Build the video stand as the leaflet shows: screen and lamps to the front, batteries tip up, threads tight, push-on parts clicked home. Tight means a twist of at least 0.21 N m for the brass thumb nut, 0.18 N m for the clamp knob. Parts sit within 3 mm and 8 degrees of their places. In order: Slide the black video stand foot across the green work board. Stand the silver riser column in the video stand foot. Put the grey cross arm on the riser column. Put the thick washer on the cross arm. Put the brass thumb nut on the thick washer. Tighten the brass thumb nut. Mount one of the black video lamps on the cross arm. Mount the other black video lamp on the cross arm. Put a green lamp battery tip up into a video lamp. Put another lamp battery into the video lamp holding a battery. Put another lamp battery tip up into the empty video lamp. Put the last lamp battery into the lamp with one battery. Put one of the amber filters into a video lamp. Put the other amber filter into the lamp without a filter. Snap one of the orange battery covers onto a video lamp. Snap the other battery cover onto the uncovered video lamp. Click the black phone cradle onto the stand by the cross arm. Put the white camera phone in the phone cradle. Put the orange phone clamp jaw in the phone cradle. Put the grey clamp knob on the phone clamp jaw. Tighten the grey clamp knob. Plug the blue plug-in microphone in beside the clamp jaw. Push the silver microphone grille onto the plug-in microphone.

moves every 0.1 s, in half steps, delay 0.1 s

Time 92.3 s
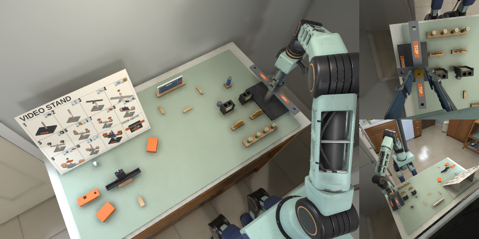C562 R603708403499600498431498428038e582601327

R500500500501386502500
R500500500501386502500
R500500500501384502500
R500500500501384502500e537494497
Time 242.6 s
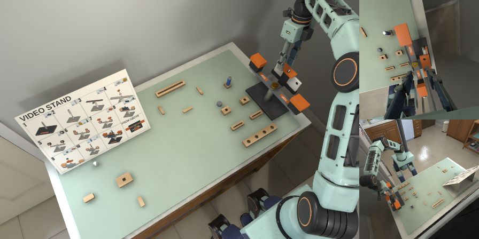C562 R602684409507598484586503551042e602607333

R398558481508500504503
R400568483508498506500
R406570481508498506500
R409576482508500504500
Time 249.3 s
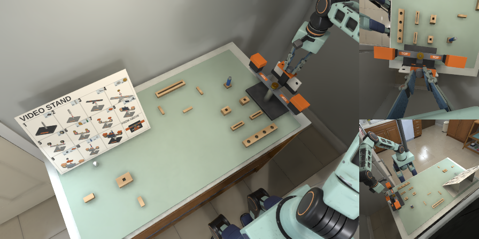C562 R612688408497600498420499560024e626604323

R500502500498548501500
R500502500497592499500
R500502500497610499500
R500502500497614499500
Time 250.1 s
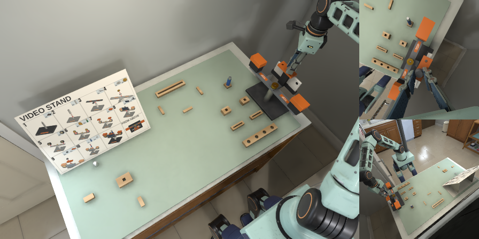C562 R612688409496600499540502592024e618600323

R499502498495616497500
R499502496496616499500
R499502496496614499500
R499502496494614500500
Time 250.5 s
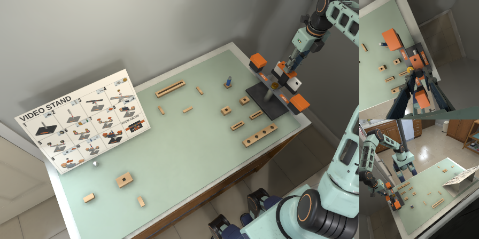C562 R612688409497600499596503527024e612599323

R497502497494612500500e483502505
R497502497496616499500
R497502497496614499500
R497502497496614499500
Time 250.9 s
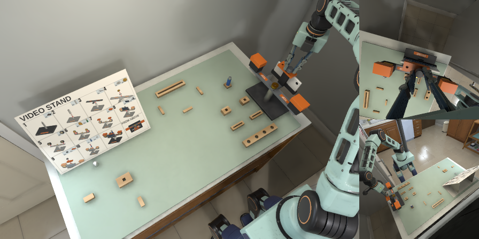C562 R612688409497600499583502444024e607598324

R495502497496616499500
R495502497496614499500
R495502497496614499500
R495502497496614499500
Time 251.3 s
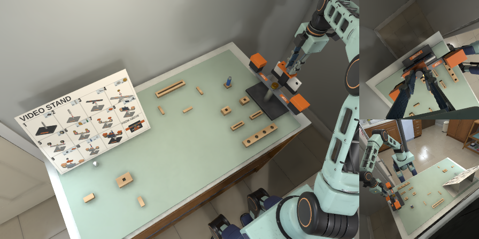C562 R613688409497600499510499401024e602598325

R493502498496614499500e482502503
R494502500496612499500
R494502500496612499500
R494502500496604499500
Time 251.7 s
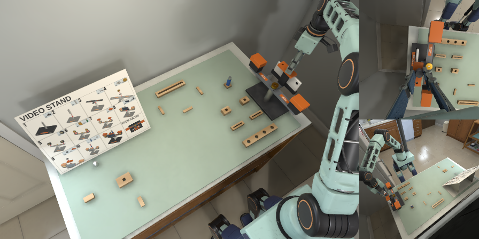C562 R613688408497600499423497437024e596598326

R496502499498564501500
R496502499498522501500
hold
hold
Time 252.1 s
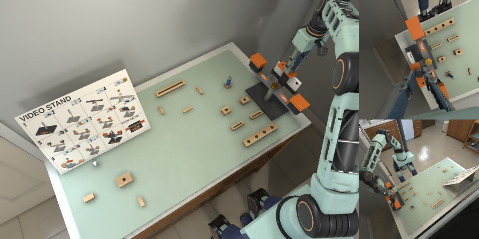C562 R612688408497600499408497462024e594599326

R496502501498498501510
R496502501498498501509
hold
hold
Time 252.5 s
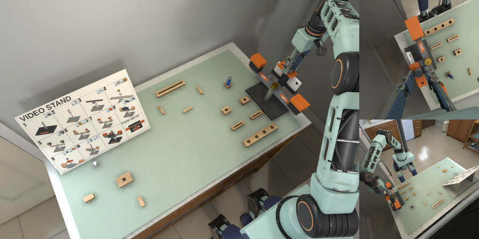C562 R612689408497600498408497461034e594599327

R500498500501492502500
R500500500503452501500
R500500500503408501500
R502500499503390501500
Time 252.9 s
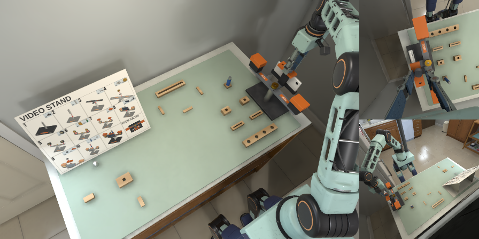C562 R612689408497600498428496431034e596599326

R500500500503388503500
R500500500503386503500
R500500500504386501500
R500500500504384501500e530498495
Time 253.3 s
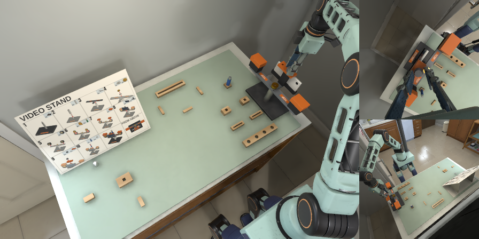C562 R612689408497600498495498400034e599598326

R500500500503388501500
R502500499503388503500
R500500500503386503500
R500500500503384501500
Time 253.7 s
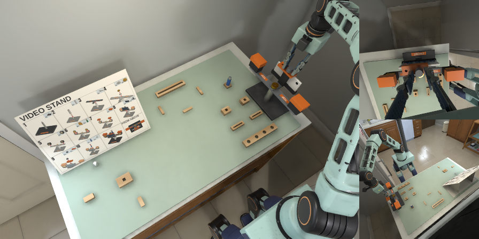C562 R612689408497600499573501432034e605598324

R500500500503386501500
R500502500503388501500
R500500500503386501500
R500500500503384501500
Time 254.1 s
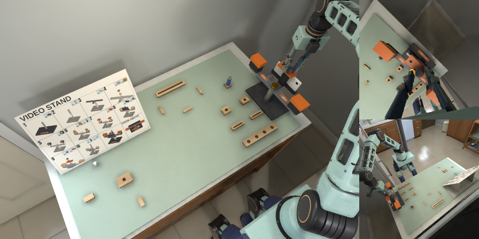C562 R612689408497600498599503512034e610599324

R500500500503384503500e531506499
R500500500503384503500
R502500499503386501500
R500502500503388501500
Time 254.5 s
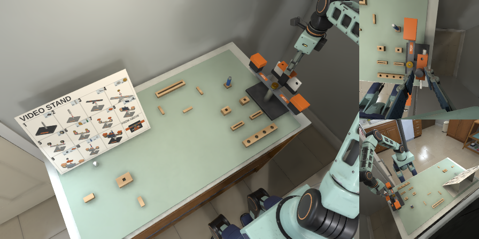C562 R612688408497600498554503584034e616600324

R498500501503386503500
R500500500505386503500
R500500500504386501500e531512499
R500500500503386501500
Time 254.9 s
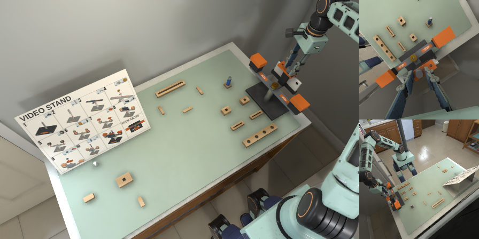C562 R612688408497600498460500592034e622602323

R503500501503394501500
R500502500503432501500
R498500501501478502466
R500500500500498500500
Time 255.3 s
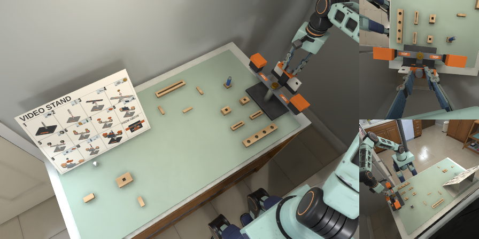C562 R612689408497600498420499560034e626604323

hold
hold
hold
hold
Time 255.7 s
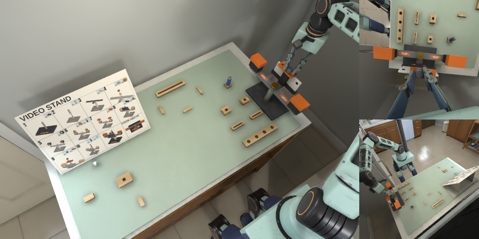C562 R612689408497600498420499561025e626604323

R498500501500508500500
R498500501498548501500
R498500501497592499500
R498500501497612499500
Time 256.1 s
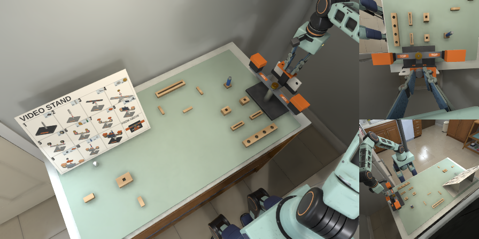C562 R612689408497600498447500585024e623603324

R500500500497614499500
R499500498495612497500
R499500498495616497500
R499500498496616499500
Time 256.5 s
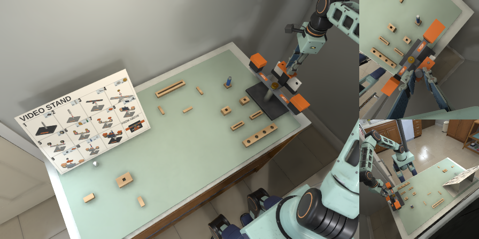C562 R612689409497600499520502598024e619601323

R499500498496614499500e482496503
R499500498495612497500
R499500498496614499500
R499500496496614499500
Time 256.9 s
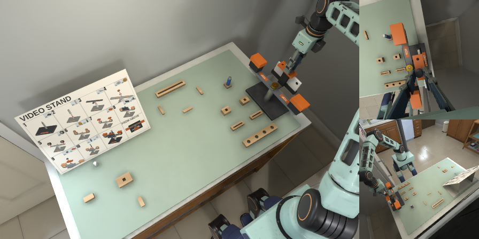C562 R612689409497600499593503538024e612599323

R497500497494614500500
R497500497494614500500
R497500497496614499500
R497500497496614499500
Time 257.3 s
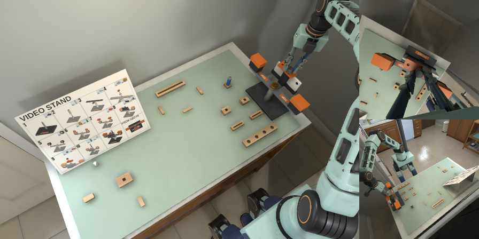C562 R612689409497600499593502463024e608598324

R497500497496614499500e484500503
R497500497496614499500
R495500497496614499500
R495500497496616499500
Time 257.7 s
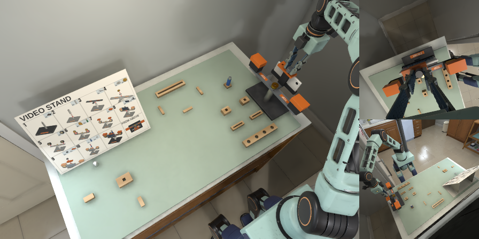C562 R612689409497600498531499405024e604598325

R495500497497612499500
R495500497496614499500
R496500499496612499500
R496500499496616499500
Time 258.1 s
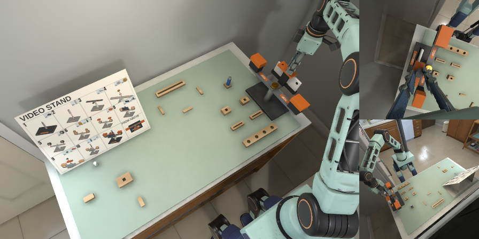C562 R612689408497600499438497421024e597598326

R496500499496606499500
R496500499496566499500
R496500499498522501500
hold
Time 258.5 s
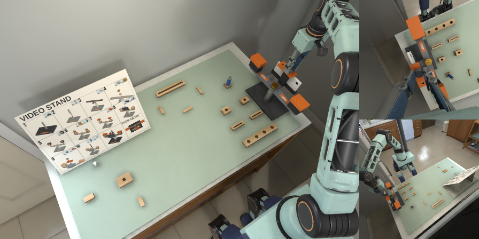C562 R612689408497600499408497462024e593599326

hold
R496500499498498501510
hold
hold
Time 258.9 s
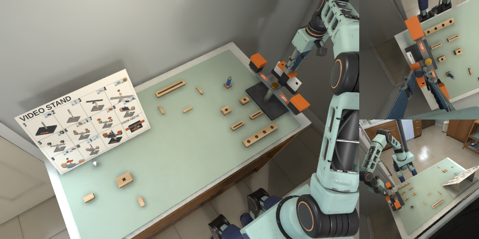C562 R612689408497600498407497462024e593599327

hold
hold
hold
hold
hold
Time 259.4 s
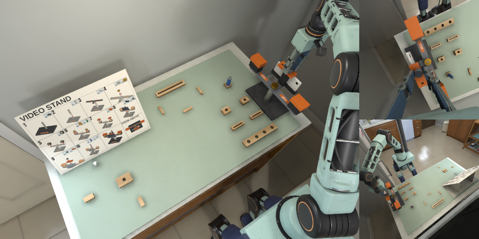C562 R612689408497600498408497462035e593599327

R502500499501474502500
R500500500503428501500e524496495
R500500500503396501500
R503500501503386501500
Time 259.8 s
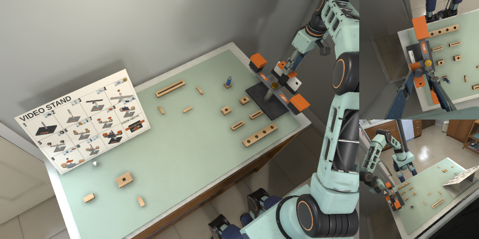C562 R612689408497600498420496440035e595599326

R501500502503386503500
R500500500503384503500
R500500500505384503500
R500500500503386501500
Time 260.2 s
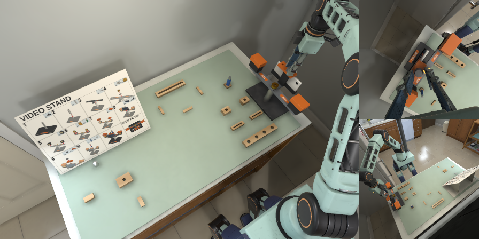C562 R612689408497600498506498400035e602598325

R500500500503386501500
R500502500503386503500
R502500499503384503500
R500500500503384501500e529502497
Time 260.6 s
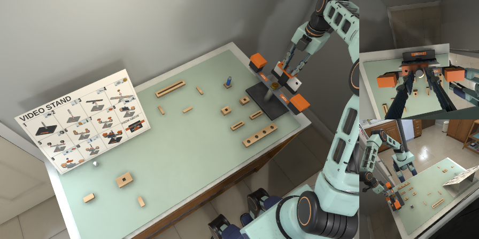C562 R612689408497600498580502440035e606598325

R500500500503386501500
R500500500503388501500
R500500500503384503500
R500500500503388503500
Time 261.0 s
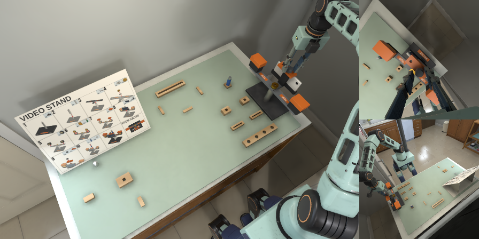C562 R612689408497600498599503513035e611599324

R500500500504386501500
R500500500504386501500
R500500500503386501500e531512499
R502502499503386501500
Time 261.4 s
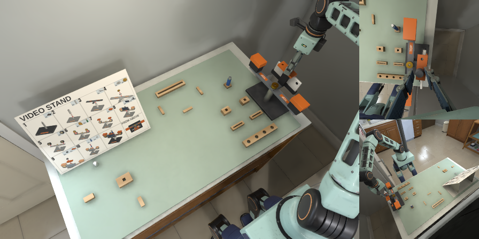C562 R612689408497600499554503584035e615600324

R502502499503388501500
R498500501503388503500
R500500500503384503500
R502500499503384501500
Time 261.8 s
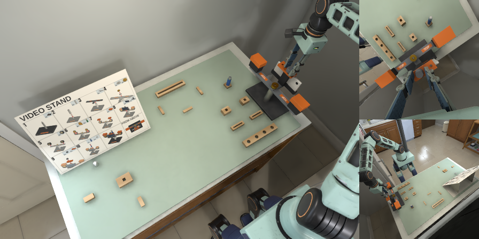C562 R612689408497600498471501596035e622602323

R500500500503414501500
R498500501501458502500
R500500500500490500465
hold
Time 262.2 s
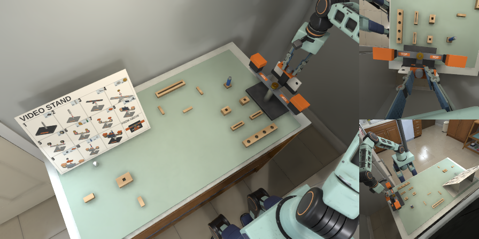C562 R612689408496600498420498560035e625604324

hold
hold
hold
hold
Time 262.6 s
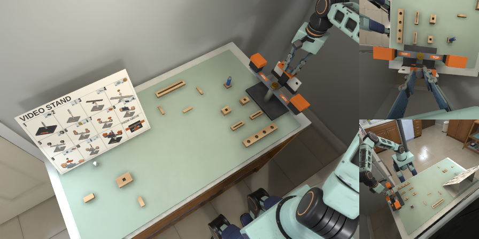C562 R612689408497600498420499561025e625604324

R500500500500526500500
R500500500497572499500
R500500500497604499500
R500500500497612499500e481490500
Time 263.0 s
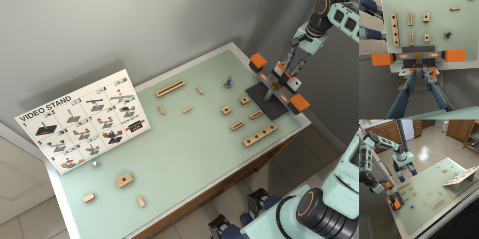C562 R612689408497600498447500585024e622602323

R500500500497614497500
R500500500495612497500
R499500498495616497500
R499500498495612497500
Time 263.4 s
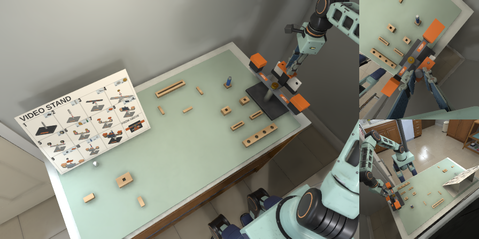C562 R612689409497600499521502598024e618601324

R499500498496614499500
R499500498496614499500
R499500496496616499500
R499500496496612499500e482498503
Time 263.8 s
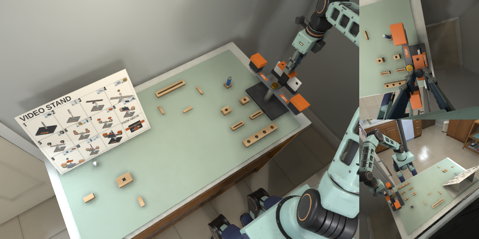C562 R612689409497600499592503538024e611599324

R499500496494616500500
R497500497494616500500
R497500497496616499500
R497500497496614499500
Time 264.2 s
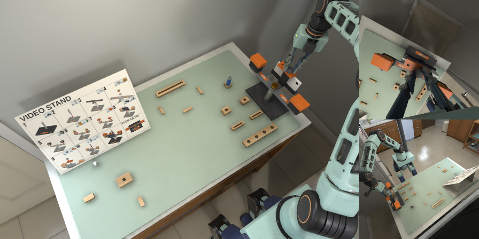C562 R612689409497600499593502463024e608599324

R495500497496614499500
R495500497496614499500
R495500497496614499500
R495500497496616499500e482500503
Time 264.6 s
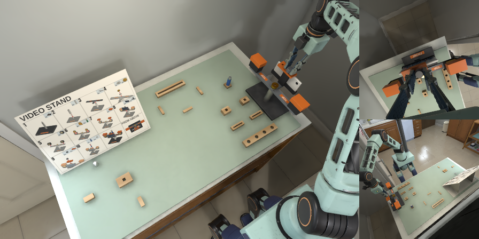C562 R613689409497600499532500405024e602598325

R495500497496616499500
R493500498496612499500
R494500500496614499500
R494500500496614499500
